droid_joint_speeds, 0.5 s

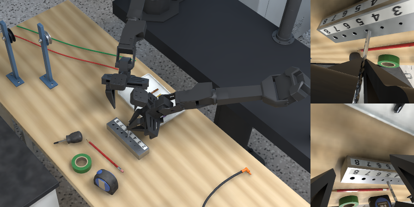R joints 38 38 67 4 49 0, 537 -84 58, 32 32 -89, -60 80 7, 66. L joints 41 47 53 2 33 -1, 590 4 83, 55 -50 -67, 67 75 -1, 3. Camera 1212 763 1383, -44 -46 -77, -75 66 3

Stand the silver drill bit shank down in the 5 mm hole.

[0.00, 0.00, 0.00, 0.00, 0.00, 0.00, 0.00, 0.00, 0.03, -0.05, 0.00, 0.01, 0.00, 1.00]
